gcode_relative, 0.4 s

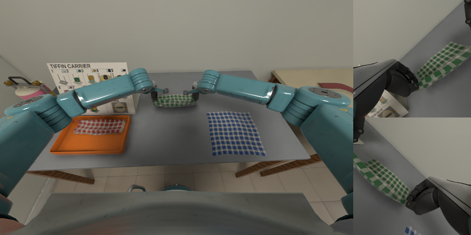R 584 -101 138, 0 0 -100, 100 3 0, 0, tips 16 43 122, 21 57 125, 5 57 124. L 576 120 149, 0 0 -100, -100 -8 0, 0, tips 18 -44 122, 23 -58 125, 5 -50 122. Base. Head 0 55. Camera 127 0 611, 57 0 -82, 0 -100 0

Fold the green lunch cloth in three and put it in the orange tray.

T1 G91 G1 X-24.1 Y-0.9 Z35.5
T2 G91 G1 X-22.9 Y-1.5 Z34.5
